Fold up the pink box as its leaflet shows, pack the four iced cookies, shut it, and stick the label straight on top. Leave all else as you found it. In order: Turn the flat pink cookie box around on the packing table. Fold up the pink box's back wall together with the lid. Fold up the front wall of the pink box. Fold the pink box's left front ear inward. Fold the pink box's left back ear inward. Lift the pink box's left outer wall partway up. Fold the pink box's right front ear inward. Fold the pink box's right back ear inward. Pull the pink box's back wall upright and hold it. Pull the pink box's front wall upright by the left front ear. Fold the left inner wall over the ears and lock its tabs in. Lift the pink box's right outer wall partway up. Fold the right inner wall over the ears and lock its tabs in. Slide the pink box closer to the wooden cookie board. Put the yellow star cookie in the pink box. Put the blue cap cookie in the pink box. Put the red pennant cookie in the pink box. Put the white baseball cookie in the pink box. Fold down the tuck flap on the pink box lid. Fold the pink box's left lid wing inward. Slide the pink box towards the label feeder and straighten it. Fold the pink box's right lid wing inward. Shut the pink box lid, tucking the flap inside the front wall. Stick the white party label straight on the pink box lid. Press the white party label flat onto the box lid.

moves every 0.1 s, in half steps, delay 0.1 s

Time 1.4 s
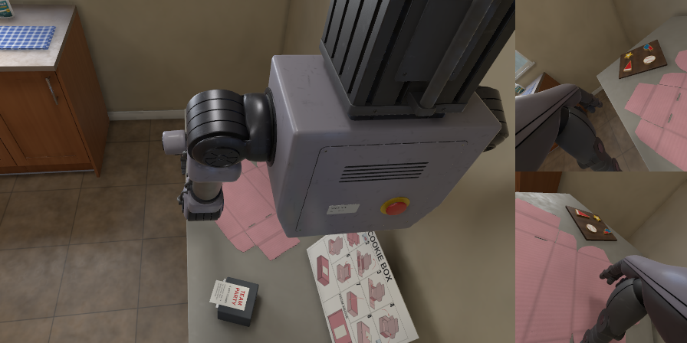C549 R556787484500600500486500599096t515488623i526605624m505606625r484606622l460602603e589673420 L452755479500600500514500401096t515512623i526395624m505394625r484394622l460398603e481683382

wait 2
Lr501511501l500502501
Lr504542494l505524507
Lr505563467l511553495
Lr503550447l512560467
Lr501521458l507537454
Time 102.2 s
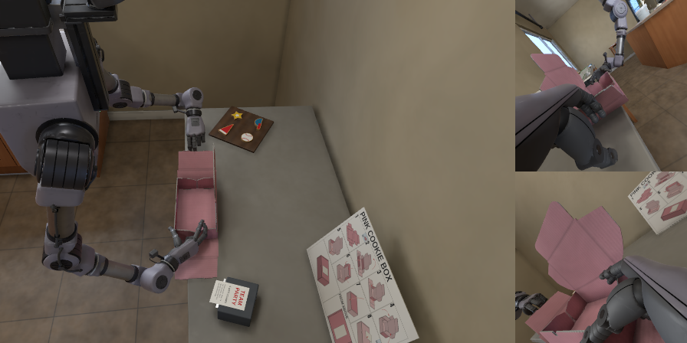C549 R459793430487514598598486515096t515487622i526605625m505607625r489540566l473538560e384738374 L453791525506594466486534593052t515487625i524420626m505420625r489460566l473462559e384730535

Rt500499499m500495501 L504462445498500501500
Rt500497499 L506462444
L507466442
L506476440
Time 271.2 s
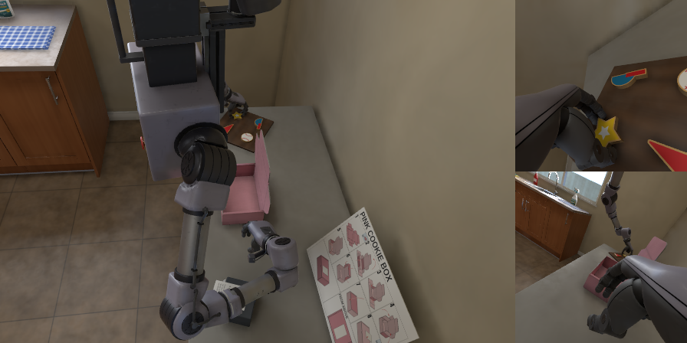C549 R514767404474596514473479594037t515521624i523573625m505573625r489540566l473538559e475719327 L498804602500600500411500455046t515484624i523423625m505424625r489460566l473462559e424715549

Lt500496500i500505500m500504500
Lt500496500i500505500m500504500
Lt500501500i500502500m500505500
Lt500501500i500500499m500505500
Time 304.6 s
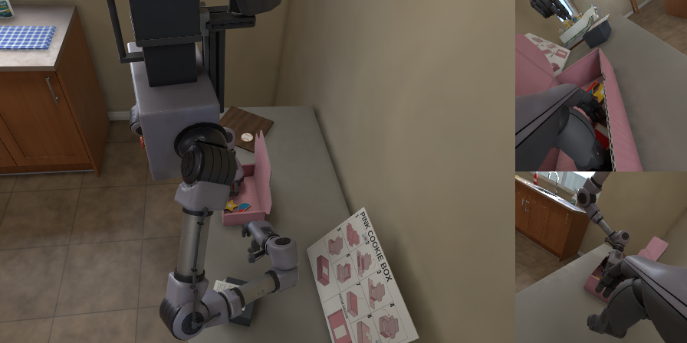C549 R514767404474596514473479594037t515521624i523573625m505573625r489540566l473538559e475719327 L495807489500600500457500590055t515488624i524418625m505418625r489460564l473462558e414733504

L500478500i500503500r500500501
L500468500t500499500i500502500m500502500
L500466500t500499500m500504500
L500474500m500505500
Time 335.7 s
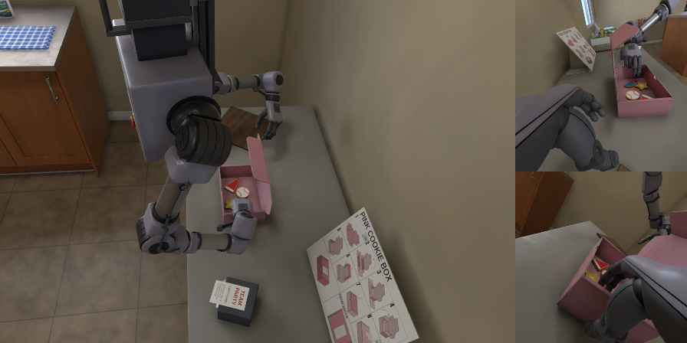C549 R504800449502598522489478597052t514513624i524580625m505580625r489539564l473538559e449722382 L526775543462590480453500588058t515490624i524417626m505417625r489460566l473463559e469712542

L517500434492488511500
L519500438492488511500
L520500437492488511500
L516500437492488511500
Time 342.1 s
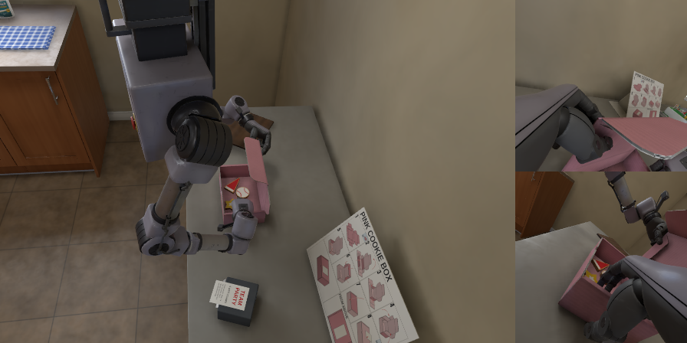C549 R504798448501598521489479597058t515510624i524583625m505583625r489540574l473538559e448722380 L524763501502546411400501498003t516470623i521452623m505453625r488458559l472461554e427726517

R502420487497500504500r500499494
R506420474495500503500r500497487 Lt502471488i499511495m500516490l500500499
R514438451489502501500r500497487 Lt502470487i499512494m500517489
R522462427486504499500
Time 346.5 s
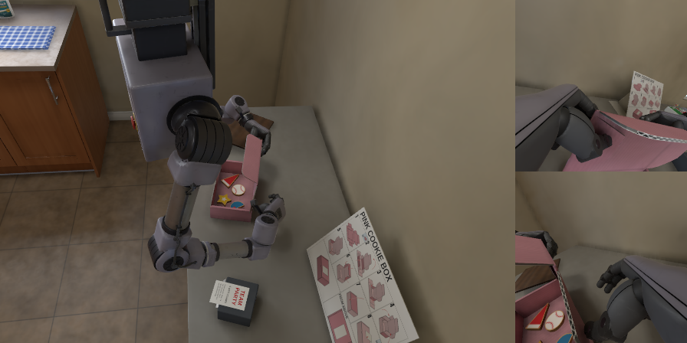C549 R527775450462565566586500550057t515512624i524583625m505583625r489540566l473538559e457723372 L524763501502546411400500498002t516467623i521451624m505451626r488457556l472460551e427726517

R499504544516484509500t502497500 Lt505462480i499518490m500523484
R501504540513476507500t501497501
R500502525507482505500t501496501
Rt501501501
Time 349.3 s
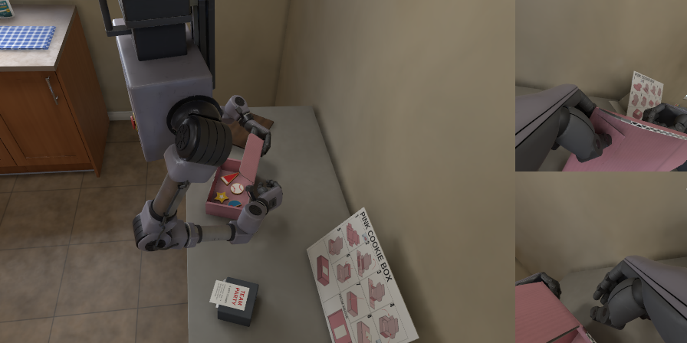C549 R528763462477547585596500527009t515534625i521558625m505559625r489540566l473538559e446721383 L524763501502546411400501498001t516466623i521449625m505450627r488457556l472460551e427726517

Rt500506500i500495500m500495500
Rt500506500i500496500m500495500
Rt501506498i500496499m500497499
Rt502519492i499489496m500491496r500500498l500500498
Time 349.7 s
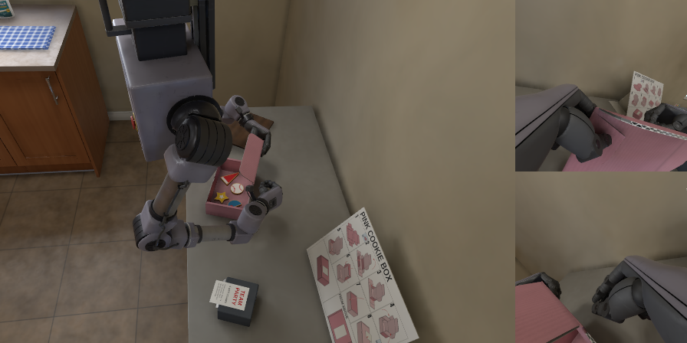C549 R528763462477547585596500527000t515540625i521552626m505552625r489540566l473538559e446721383 L524763501502546411400501498001t516466623i521449625m505450627r488457556l472460551e427726517

Rt503524489i499486494m500489494r500500497
Rt502515494i499491496m500494497r500500497l500500497
Rt501504499i500496499m500500499r500500497
Rt501502499i500498499m500501500r500500497l500500498
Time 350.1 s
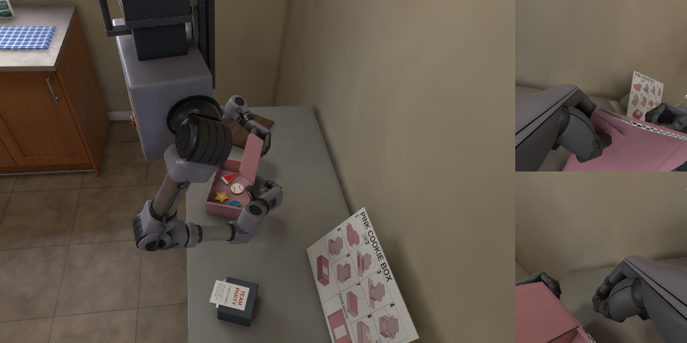C549 R528763462477547585596500527000t515544624i521551625m505549624r489540563l473538557e446721383 L524763501502546411400501498001t516466623i521449625m505450627r488457556l472460551e427726517

Rt500502499r500500497l500500498
Rr500501498l500501498
hold
R497500499
hold
Rr500500501l500500501
hold
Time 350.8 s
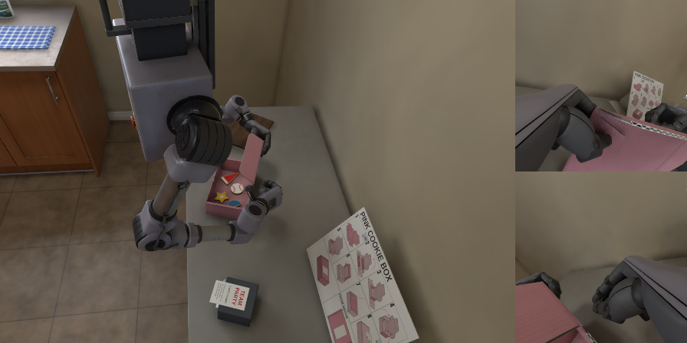C549 R528763462477547585596500527000t515542624i521552625m505550624r488541560l473539554e446721382 L524763501502546411400501498001t516466623i521449625m505450627r488457556l472460551e427726517

Rm500499500
R499508485494496497500t500501499i500499500m500501500 L496510500t501481493i499511495m500514492
R498522462484488488500t500492500i501509501m500510501r500499502l500499502 Lt500501500i500501500m500501500
R498524442481480481500t500482500i502518500m500519501r500499505l500499504 L497508499i500499500m500499500
R495516437482476480500t500479501i502520500m500520501r500499505l500499504 L498504501500500500500
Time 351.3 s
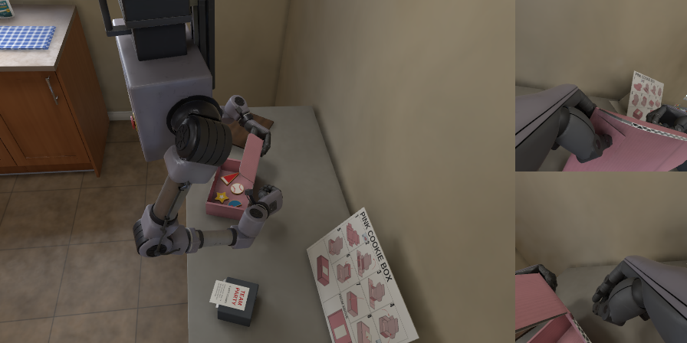C549 R528766456475554580595496532003t515538624i521556626m505556625r489541562l473538556e448721378 L524763501502547412400500498004t517468623i521448625m505449628r488457556l472460551e427726517

R492504431485472481500t500485500 L500498500t500499499i500499499m500500499
R489492429490468481500t500493500 L503496501t500500499m500499499
R487484425492466481500t500498500i500501500 L503496501t500504500i501494500m500495499r500500501
R487484425492468481500t501500501 Lt499507501i501487500m500489498r500502505l500501504
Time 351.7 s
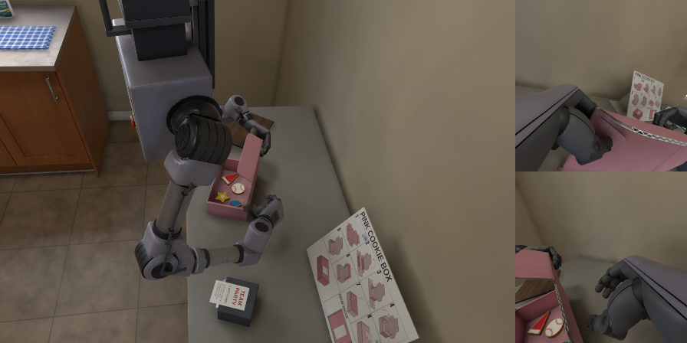C549 R525766441468566568584487553038t514520624i523573626m505573625r489540566l473538559e453719362 L524763502502546411400500498009t516470623i521447624m505447627r488457556l472460551e427726517

R483488432492468481500 L501498502t499511501i502484500m500482497r500501505l501503505
R477490437493468483500t500501500 Lt500514501i501486501m500480497r500501505l501502506
R472500452493470483500 Lt500516501i501489501m500487500r500501505l500501504
R460512469494470481500 Lt500517500i501491501m500492501r500501505l500500503
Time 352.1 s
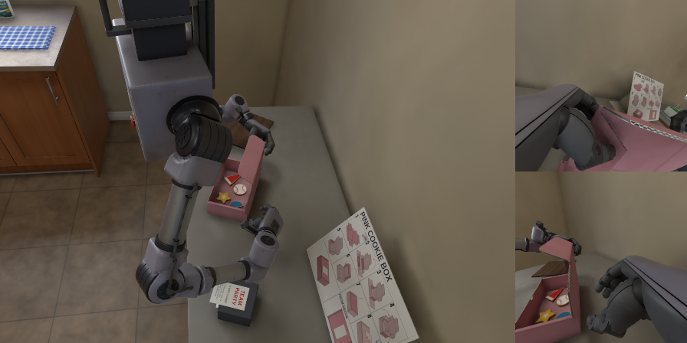C549 R520764425462576553564480574037t515521625i523573626m505573625r489540566l473538559e460709342 L524763502502546411400501498045t515486624i523428625m505425624r489459562l473462557e427726517

R443524492495470482500 L499500507t500512499m500497501l500500502
R429538511493472483500 L502500517m500499500
R420548525492472481500 L504498525t501499500
R416554534494472481500 L505498529t500493501
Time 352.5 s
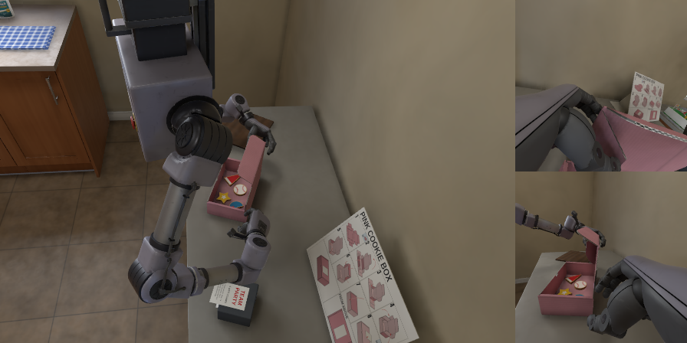C549 R508771425463582543547476585037t515521624i523573626m505573625r489540566l473538559e455709344 L524763504502546411400500498061t515498623i523422626m505422625r489460566l473462559e427726518

R419552539494474481500 L504498537t500492501
R427546546492476481500 L506496545
R447538561492480481500 L508492553t501495500
R469524578492484481500 L506492558502502499500
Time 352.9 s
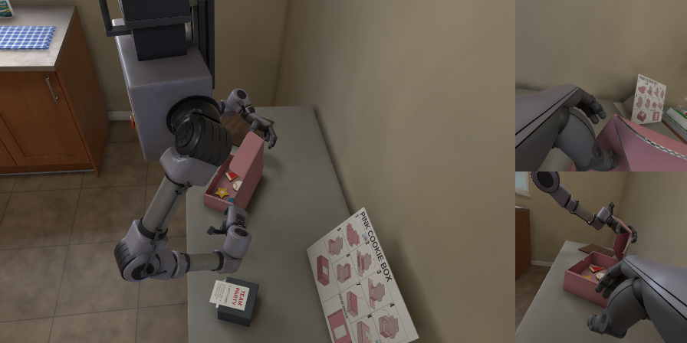C549 R492781433469589532527476593037t515521624i523573626m505572625r489540566l473538559e443712358 L525762512502546411400500498054t515491624i523422626m505422625r489460566l473462559e430725524

R493510592492488481500 L502496549504510495500t500499500
R509500600490492481500 L494500535508520493500
R515498583491496484500i500500499 L486504521511526492500
R509498543 L481506515515530490500
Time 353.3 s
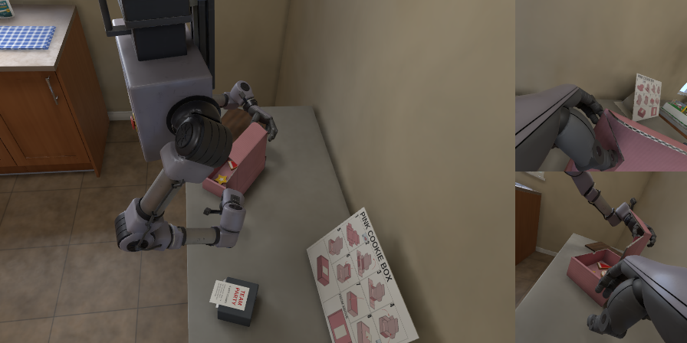C549 R491784452480595524516479596036t515521624i523572626m505572625r489540566l473538559e437715379 L525761522495550414400504509052t515489624i523422626m505422625r489460566l473462559e435723531

L481508506515532490500t500498500
Ri500501500 L480508504517534489500t501491499i500505499m500503499
L477508508517534489500t501482498i499510499m500508499r500500497l500500498
R498500501 L475508509515534490500t502475496i499513498m500512497
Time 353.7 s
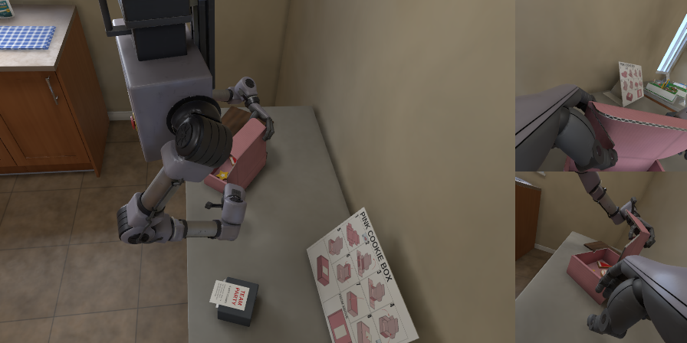C549 R492784455481595523515480597036t515521624i523572625m505573625r489540566l473538559e436716385 L520763524480561423406510532047t515485624i523424625m505422625r489460566l473462559e440721535

L477508508515534490500t501487498i500507499m500507499r500500497l500500497
L477508508515532490500t500495500i500507499m500506500r500500497
L477508508515532490500t499502501i500504500l500500498
L476508506517534489500t499504501r500500497l500500498
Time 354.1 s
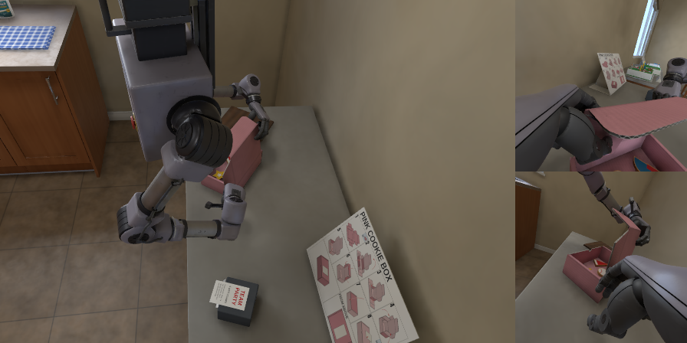C549 R492783455481595523515479597037t515521624i523573625m505573625r489540566l473538559e436716385 L514765527468571437418512556023t516470622i522432625m505432624r489460561l473462556e444720537

L476508506517532489500t499503501r500499497l500500498
L476510506515532490500t499503501i500503500m500500501r500499498l500499498
L474510507515534490500i500502500r500499500l500499499
L476508506514532488500t499501500m500499501r500500502l500499501
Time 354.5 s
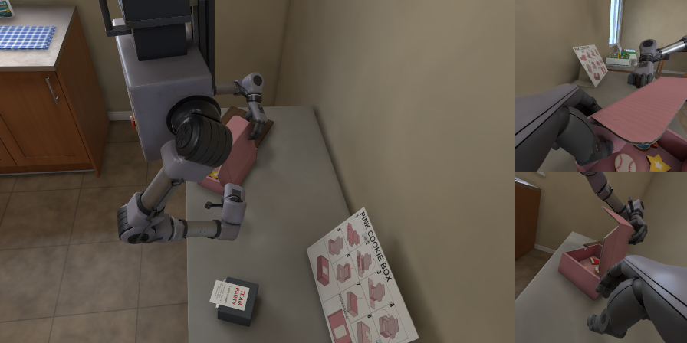C549 R492784455481595523515479597037t515521624i523573625m505573625r489540566l473538559e436716385 L509767529461580454435511575028t514475624i522432625m505433624r488459558l473462554e445720538

L475510504514532488500r500500503l500500502
L473512501514532488500r500501503l500500503
L472514495512532484500t501500500i500502500l500501502
L472516490510530481500m500499500r500500502l500501502
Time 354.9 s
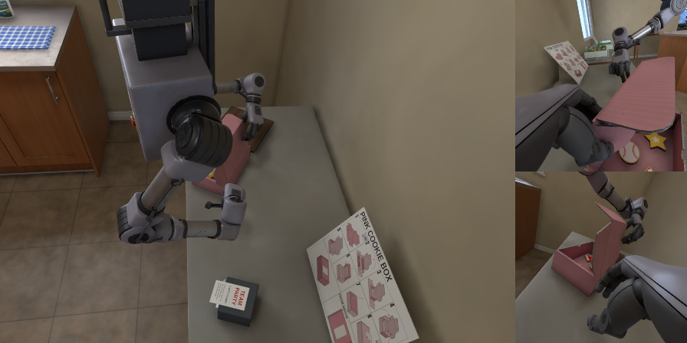C549 R492784455481595523515479597037t515521624i523573625m505573625r489540566l473538559e436716385 L504769530461588473456508589030t514477624i522431625m505433625r489459562l473461556e444720538

L473522483509530479500r500500502
L472526474505528477500
L472528470503528476500l500500501
L469528469503528476500
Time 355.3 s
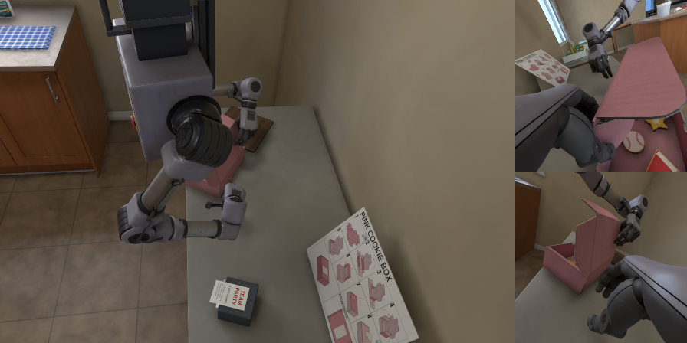C549 R492784455481595523515479597037t515521624i523573625m505573625r489540566l473538559e436716385 L499774527472595485477509597034t515480624i522430626m505432625r489460564l473462557e439721535

L468530467504528473500r500500501
L470530466504526473500
L470530466502526474500
L470532466502528474500
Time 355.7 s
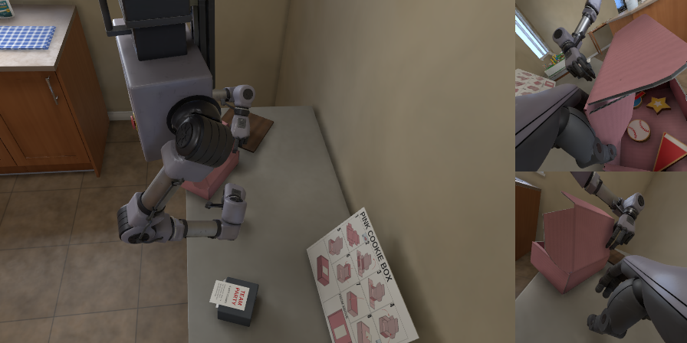C549 R492784455481595523515479597037t515521624i523573625m505573625r489540566l473538559e436716385 L494779521488599492499508600035t516481625i522430626m505432625r489460565l473462558e430723530

L477524474502522478500
hold
hold
L500502500
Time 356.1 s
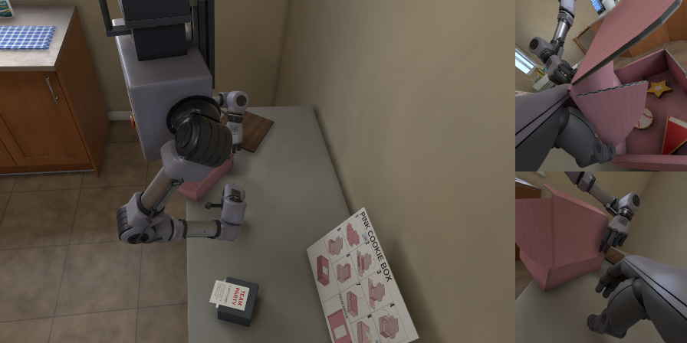C549 R492784455481595523515480597037t515521624i523573625m505573625r489540566l473538559e436716385 L491783517498600494513507599033t515480624i522432626m505432625r489460565l473462558e424723526

hold
hold
hold
L503500496
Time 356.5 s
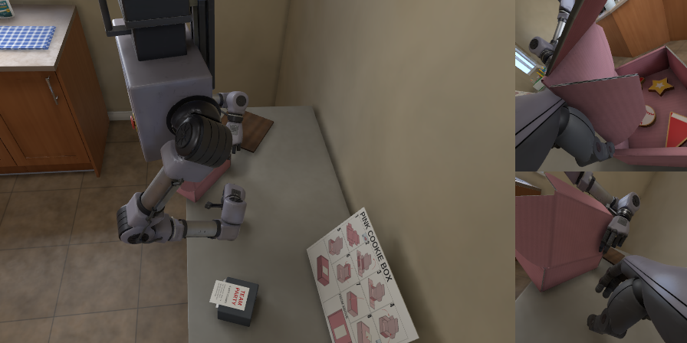C549 R492784455481595523515479597037t515521624i523573625m505573625r489540566l473538559e436716385 L491783517499600493512507599030t515477624i522433625m505432625r489460565l473462558e424723526

Lt500499500i500497500m500498500r500500501l500500501
R500500500 Lt500503500i501493500m500495500
Lt500507500i501490500m500492500l500500501
Lt500508500i501492500m500492500
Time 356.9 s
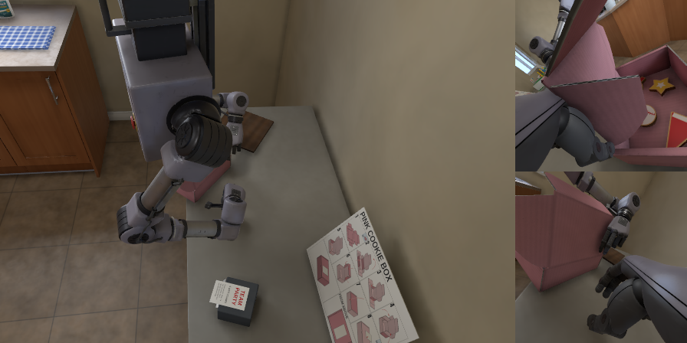C549 R492784455481595523515480597037t515521624i523573625m505573625r489540566l473538559e436716385 L491783516499600493512507599035t515478624i523429625m505429625r489460565l473462559e424723526

Lt500505500
Lm500498500
R501498497 L502500499
R512480471500490500500 L514500504
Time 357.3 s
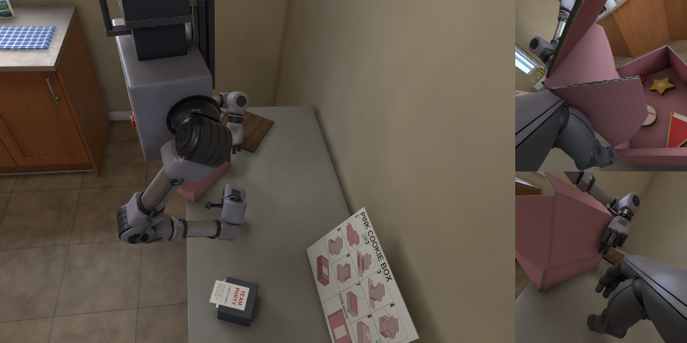C549 R492783455481595523515479597037t515521624i523573625m505573625r489540566l473538559e436716385 L491783516499600493512507599048t515485624i523422625m505422625r489459566l473462559e424723526

R527460440500480500500 L529500507t500499500
R538448423499474498500 L544498510
R537446421501474497500 L549496519
R533448423500474500500 L554488537
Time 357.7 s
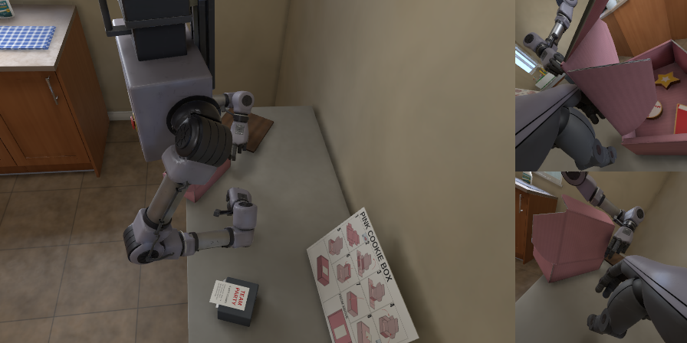C549 R497775442479596520501480598037t515521624i523573625m505573625r489540566l473538559e444718372 L498783518499600493512507599047t515484624i523422625m505422625r489459566l473462559e430724526

R533448423500472500500 L559482554
R534448425500474500500 L543474570
R532448426500474500500 L516468584
R531448424500474500500 L500464593
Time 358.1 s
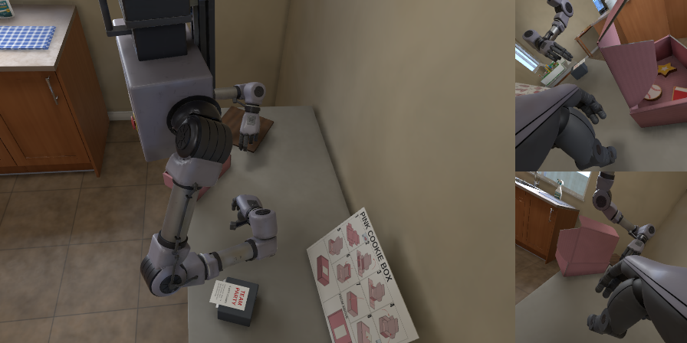C549 R505762423475596515479479596037t515521624i523573625m505573625r489540566l473538559e464713345 L508778533499600493512507599047t515484624i523422625m505422625r489459566l473462559e443721536

R533450427500474500500 L497462595
R522468452500482500500 L494462594
R508488482 L492464591
L492476561
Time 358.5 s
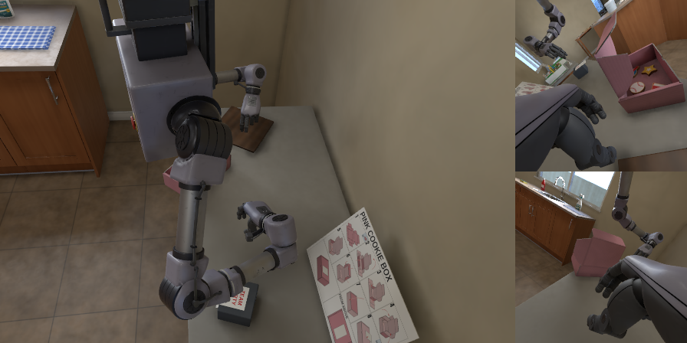C549 R510754413474596512467479592037t515521624i523573625m505573625r489540566l473538559e475706334 L507770551499600493512507599047t515484624i523422625m505422625r489459566l473462559e445715545

L497490524
hold
hold
hold
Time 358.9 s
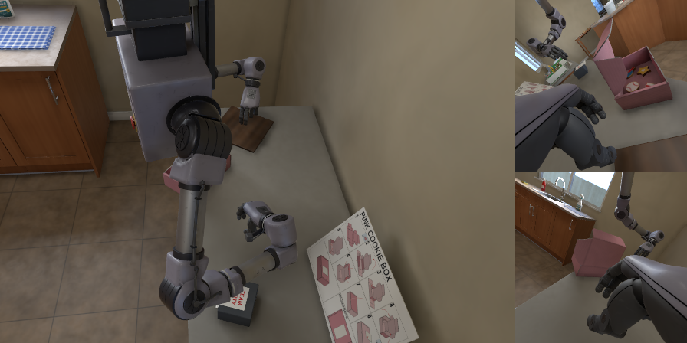C549 R510754413474596512467479592037t515521624i523573625m505573625r489540566l473538559e476706334 L507768556499600493512507599047t515484624i523422625m505422625r489459566l473462559e446712550

hold
B497501502
B488504508
B475508516
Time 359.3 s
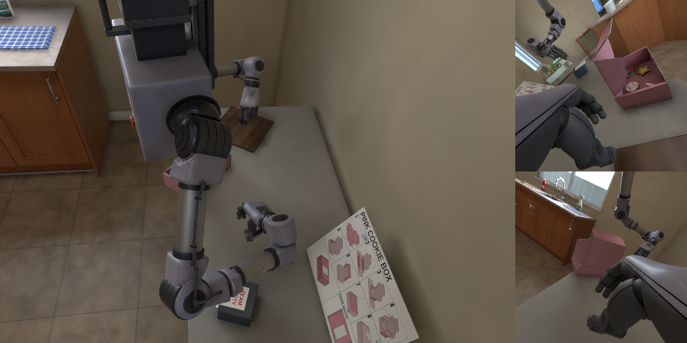C549 R509754413474596512467479592037t515521624i523573625m505573625r489540566l473538559e475706334 L506768557499600493512507599047t515484624i523422625m505422625r489459566l473462559e445712549

R493502499 B461511525
B451514531
B444516536
B442516538
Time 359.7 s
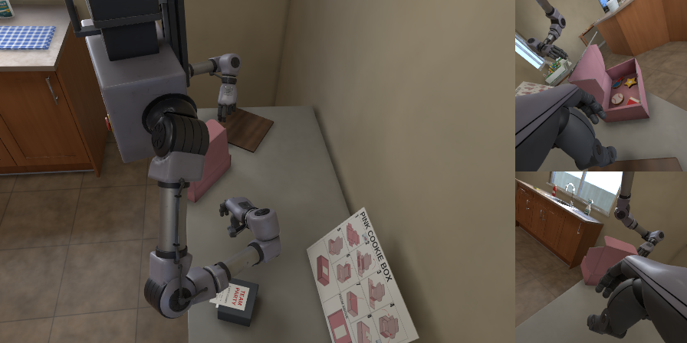C549 R493755416473596510460479589037t515521624i523573625m505573625r489540566l473538559e467706334 L478768559499600493504507600047t515484624i523422625m505422625r489459566l473462559e422712547

B444516537
B449515533
B458512527
B471508519
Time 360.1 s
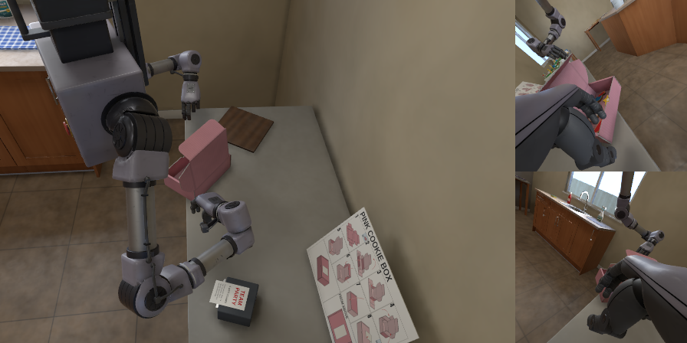C549 R471755417472596507451479584037t515521624i523573625m505573625r489540566l473538559e454706334 L441768558500600493493507600047t515484624i523422625m505422625r489459566l473462559e386712541

B486504510
B493503505
B488508509
B476516518
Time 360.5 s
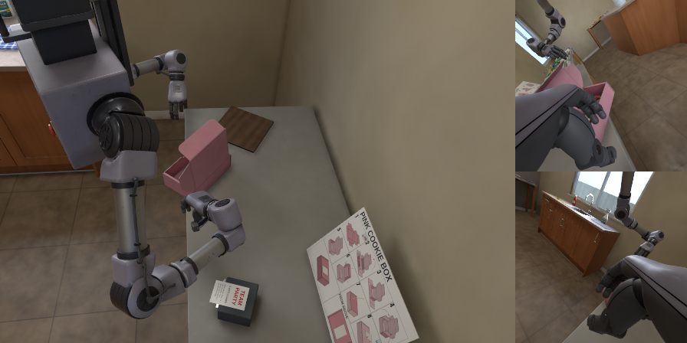C549 R465754418472596506448479583037t515521624i523573625m505573625r489540566l473538559e449706333 L431768557501600493490507599047t515484624i523422625m505422625r489459566l473462559e373712537

B464523527
B454527534
B448530538
B448530538
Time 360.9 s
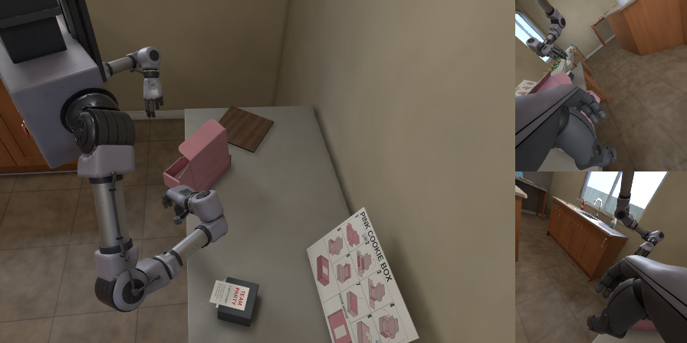C549 R447755422471596504441479578037t515521624i523573625m505573625r489540566l473538559e440706336 L401768558501600493482507598047t515484624i523422625m505422625r489459566l473462559e349712534

B452529536
B458526532
B467520525
B478513516
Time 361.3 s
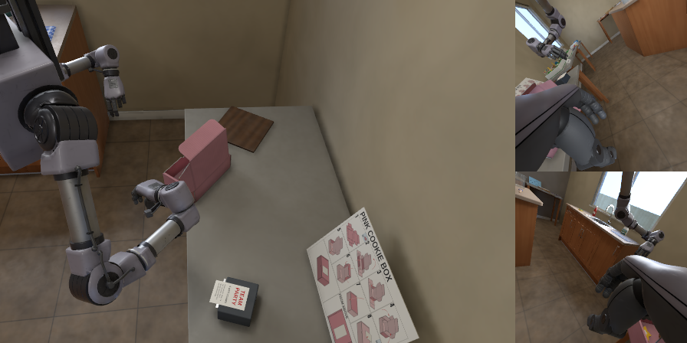C549 R424755425471596501433479572037t515521624i523573625m505573625r489540566l473538559e426706339 L364768555502600493472507596047t515484624i523422625m505422625r489459566l473462559e315712526

hold
hold
hold
hold
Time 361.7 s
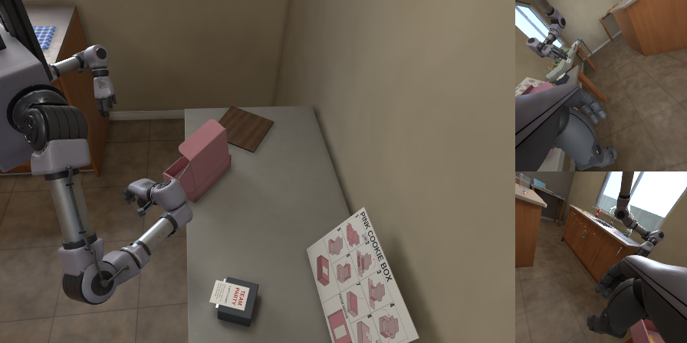C549 R421755425471596500432479570037t515521624i523573625m505573625r489540566l473538559e422706339 L359768554502600493470507595047t515484624i523422625m505422625r489459566l473462559e305712523

hold
hold
hold
R503510521500516500500t500501500m500499500
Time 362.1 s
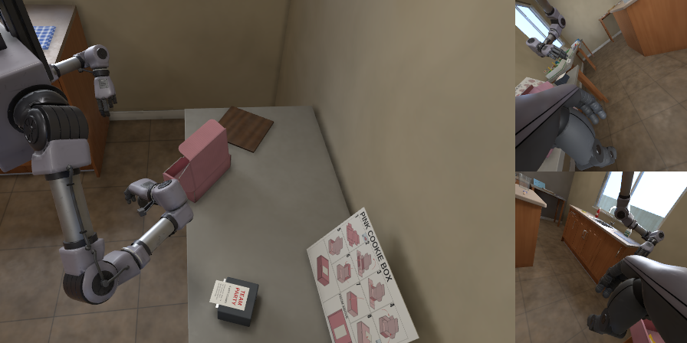C549 R421755425471596500432479570037t515521624i523573625m505573625r489540566l473538559e422706339 L359768554502600493470507595047t515484624i523422625m505422625r489459566l473462559e306712523

R505522543500532500500t501506499i500498500m500497499r500500499l500500499
R503526551500538500500t500501500i500500501m500499500r500500501l500500501
R504524550500538500500i500499500r500500501
R506524549500538500500l500500501
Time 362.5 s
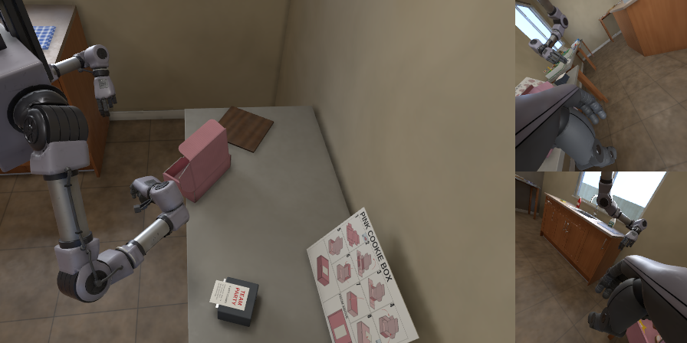C549 R421759434472596506449479584033t515524624i523572626m505571625r489540566l473537559e417709342 L358768554502600493470507595047t515484624i523422625m505422625r489459566l473462559e306712523

R505524552501540502500
R505524552503538501500r500500499
R504524550502538499500
R504526550499538498500
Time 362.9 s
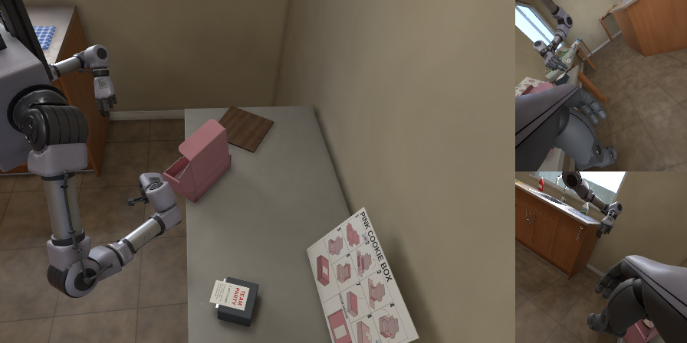C549 R423764445474595515475479595034t515523624i523571625m505571625r489540566l473538560e408714347 L358768554502600493470507595047t515484624i523422625m505422625r489459566l473462559e306712523

R503524551500538500500
R504524553500540500500
R504524550500538500500
R505524552502538499500
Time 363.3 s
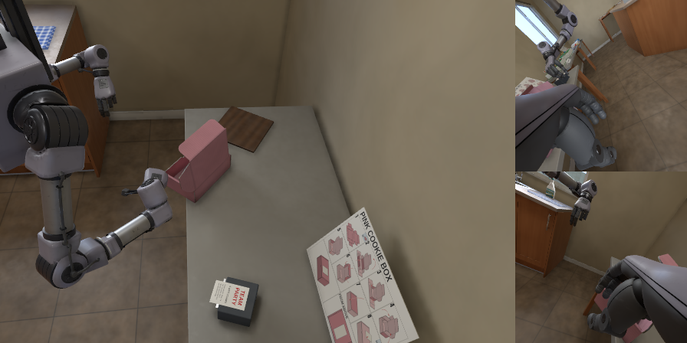C549 R424770456479595521504479598034t515523624i523571625m505571625r489540566l473538560e397719354 L358768554502600493470507595047t515484624i523422625m505422625r489459566l473462559e306712523

R504524550502538499500
R503524551500538500500
R505524552500538500500
R507524551500536500500
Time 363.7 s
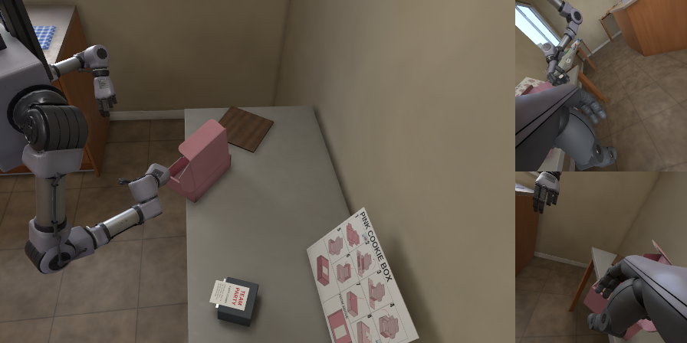C549 R425775468485595526531479593034t515523624i523571625m505571625r489540566l473538560e385722365 L358768554502600493470507595047t515484624i523422625m505422625r489459566l473462559e306712523

R512524551500532500500
R520524550499524498500
R531524554499516498500
R535524547500510500500
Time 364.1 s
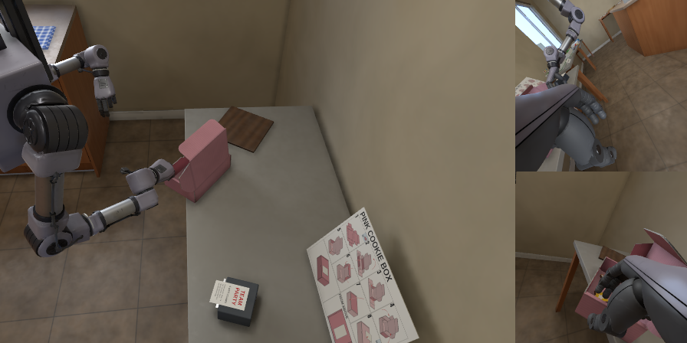C549 R430781480491595529551479584034t515523624i523571625m505571625r489540566l473538560e380725380 L358768554502600493470507595047t515484624i523422625m505422625r489459566l473462559e306712523

R533526539
R523532522
R515536508
R511538499
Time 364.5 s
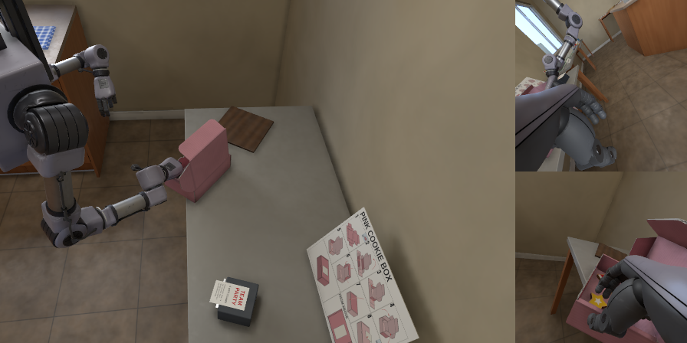C549 R435787486492595529553480583034t515523624i523571625m505571625r489540566l473538560e385727386 L359768555502600494470507595047t515484624i523422625m505422625r489459566l473462559e306712523

R508536498500502500500
R505524497
R502508499
hold
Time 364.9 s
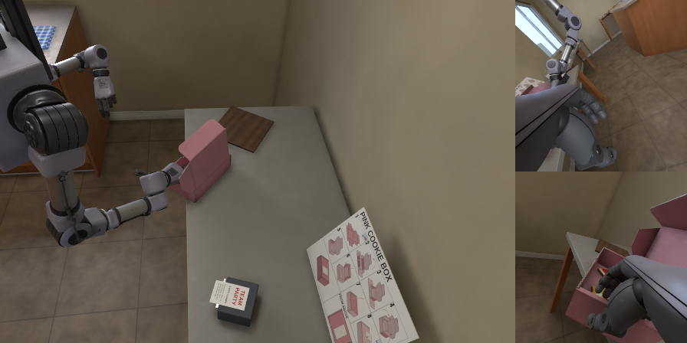C549 R437793485492595529553480582034t515523624i523571625m505571625r489540566l473538560e388728387 L358768554502600493470507595047t515484624i523422625m505422625r489459566l473462559e306712523

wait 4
R501500502
hold
hold
hold
R500504500t500504500i500498500m500496500
R500508500t500505500i500496500m500495500
